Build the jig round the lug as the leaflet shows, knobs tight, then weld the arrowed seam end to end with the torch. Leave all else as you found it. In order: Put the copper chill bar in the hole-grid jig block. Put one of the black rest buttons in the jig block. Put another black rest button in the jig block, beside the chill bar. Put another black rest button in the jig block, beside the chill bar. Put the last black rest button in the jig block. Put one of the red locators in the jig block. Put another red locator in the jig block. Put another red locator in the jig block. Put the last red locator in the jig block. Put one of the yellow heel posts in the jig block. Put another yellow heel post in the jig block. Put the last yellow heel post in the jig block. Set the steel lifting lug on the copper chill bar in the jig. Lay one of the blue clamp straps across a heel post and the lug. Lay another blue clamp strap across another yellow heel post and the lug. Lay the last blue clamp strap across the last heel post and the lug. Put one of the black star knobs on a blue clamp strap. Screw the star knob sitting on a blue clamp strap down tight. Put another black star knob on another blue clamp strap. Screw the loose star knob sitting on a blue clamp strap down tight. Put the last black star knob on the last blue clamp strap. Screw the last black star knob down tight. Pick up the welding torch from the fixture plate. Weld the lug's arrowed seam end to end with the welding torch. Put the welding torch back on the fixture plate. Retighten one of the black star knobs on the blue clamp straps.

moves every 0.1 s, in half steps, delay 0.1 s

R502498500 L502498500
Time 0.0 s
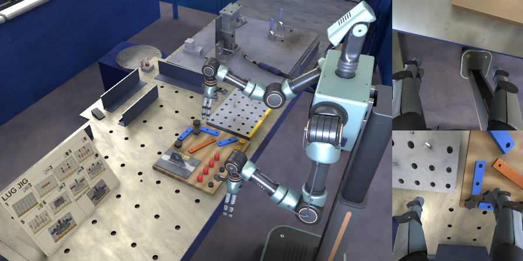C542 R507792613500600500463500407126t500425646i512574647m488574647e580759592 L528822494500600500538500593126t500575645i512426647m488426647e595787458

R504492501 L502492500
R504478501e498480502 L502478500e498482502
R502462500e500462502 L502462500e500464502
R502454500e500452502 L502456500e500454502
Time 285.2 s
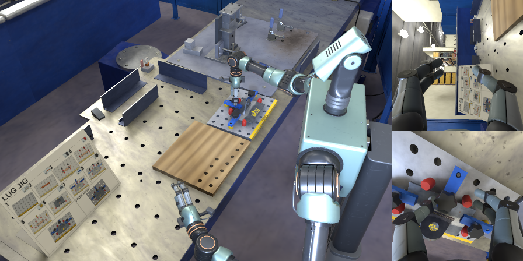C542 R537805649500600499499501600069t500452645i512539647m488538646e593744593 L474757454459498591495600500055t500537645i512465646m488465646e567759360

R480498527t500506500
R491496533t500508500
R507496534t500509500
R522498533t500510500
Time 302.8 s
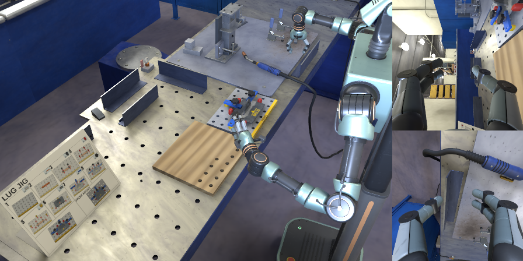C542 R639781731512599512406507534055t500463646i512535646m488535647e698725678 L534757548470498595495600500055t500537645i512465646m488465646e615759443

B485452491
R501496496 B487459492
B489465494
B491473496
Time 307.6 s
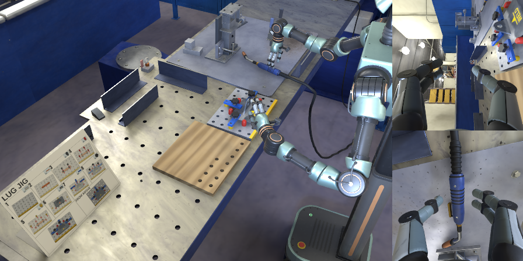C542 R604803728500600500437500422055t500463646i512535646m488535647e664751677 L550757569473498596495600500055t500537645i512465646m488465646e628759462

R504540499
R504540501
R502536498
R502528498
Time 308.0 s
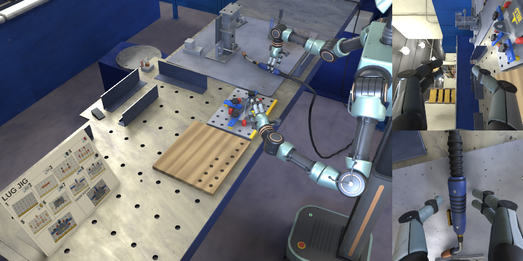C542 R604812728500600500436500423055t500463646i512535646m488535647e664752675 L550757569473498596495600500055t500537645i512465646m488465646e628759462

R502520498
R502516498
R502512498
R502510498
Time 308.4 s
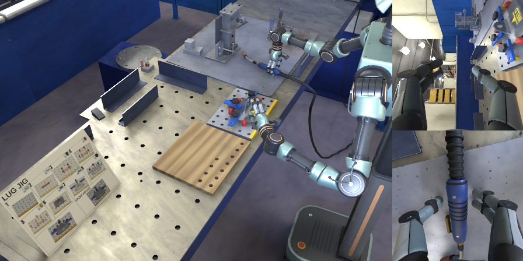C542 R604816728500600500436500423055t500463646i512535646m488535647e663752675 L550757569473498596495600500055t500537645i512465646m488465646e628759462

R502506498
hold
hold
hold
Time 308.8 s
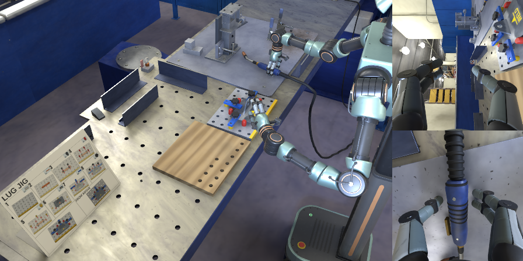C542 R604817728500600500436500423055t500463646i512535646m488535646e663752675 L550757569473498596495600500055t500537645i512465646m488465646e628759462

Rt500505500i500495500m500495500
hold
Rt500505500
Rt500505500i500495500m500495500
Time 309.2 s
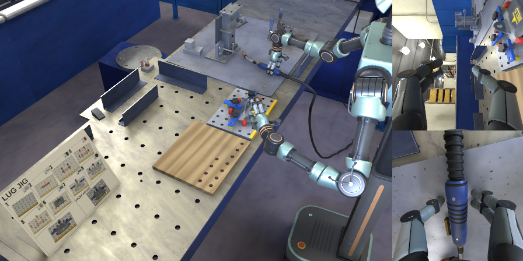C542 R604817728500600500436500423047t500468646i512532646m488532646e663752675 L550757569473498596495600500055t500537645i512465646m488465646e628759463

Rt500505500i500495500m500495500
Rt500506500m500495500
Rt500506500i500495500m500495500
Rt500506500i500495500m500495500
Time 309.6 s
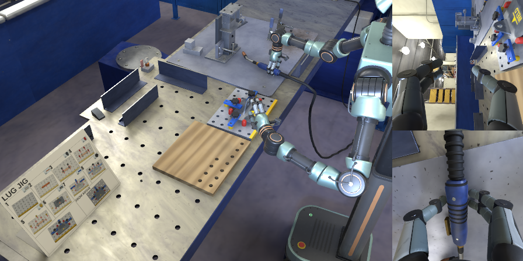C542 R604817728500600500436500423036t500473646i512527646m488527646e663752675 L550757569473498596495600500055t500537645i512465646m488465646e628759462

Rt500506500m500495500
Rt500506500i500495500m500495500
Rt500506500i500501500m500499500
Rt500510496i500493498m500493498
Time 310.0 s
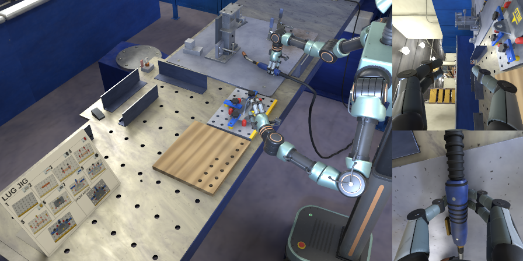C542 R604817728500600500436501423029t500477646i512524647m488524647e663752675 L550757569473498596495600500055t500537645i512465646m488465646e628759462

Rt500519492i500486495m500486495
Rt500526487i500478492m500478492
Rm500479493
hold
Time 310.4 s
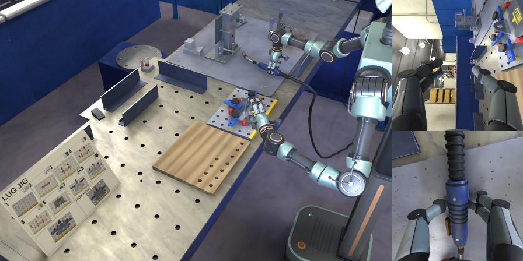C542 R604817728500600500436500423026t500480645i512523646m488522646e663752675 L550757569473498596495600500055t500537645i512465646m488465646e628759463

hold
R502486500493500505500
R504472501485500511500
R504448501480502518500
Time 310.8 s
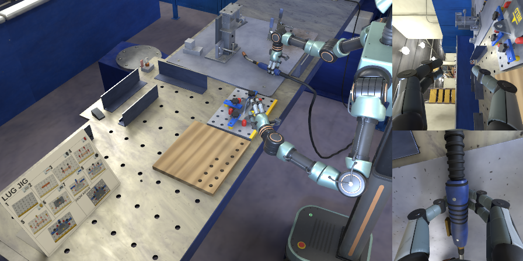C542 R605816728497600495436494423025t500480645i512522646m488522646e664752676 L550757569473498596495600500055t500537645i512465646m488465646e628759462

R506430499477504522500
R509416496475508524500
R512406492475508524500
R512406492473508521500
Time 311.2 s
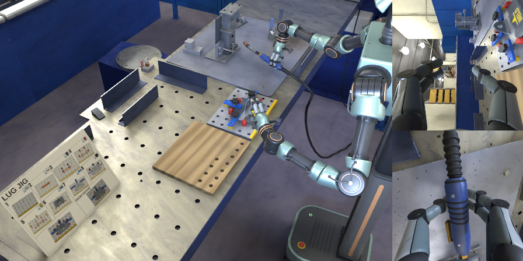C542 R606802728480596479436471429023t500480645i512522646m488519646e673749683 L551757570473498596495600500055t500537645i512465646m488465646e628758462

R512410490472508517500
R510414490473508513500m500486494
R511414488474506509500
R515418487473504505500
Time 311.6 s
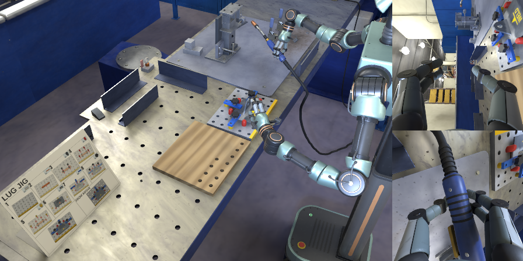C542 R608785726470588463437453439019t500482644i512521646m488515644e679744688 L550757570473498596495600500055t500537645i512465646m488465646e628758462

R519418485471504502500t500523490i500480493m500491497
R524420480471504504500
R531426478471504504500
R533440476475502505500i500479491m500494498
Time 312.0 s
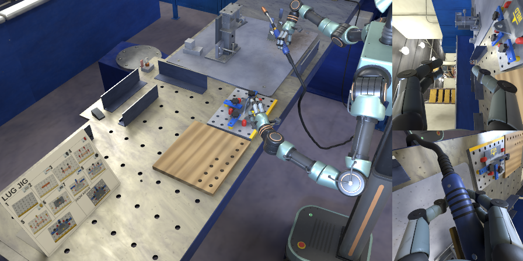C542 R612771722467579448437441451018t500482644i512521647m488513644e682739692 L550757570473498596495600500055t500537645i512465646m488465646e628758462

R531456480480502508500
R520474484487502505500
hold
hold
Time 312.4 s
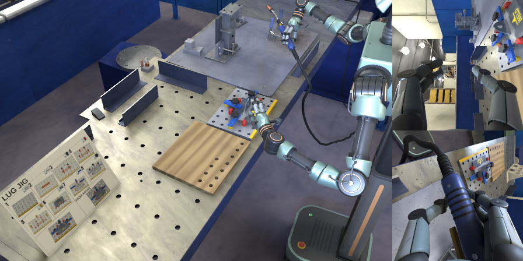C542 R616766720464573442438435456018t500482644i512521647m488513644e687738693 L551757570473498596495600500055t500537645i512465646m488465646e628758462

hold
hold
Rm500495499
hold
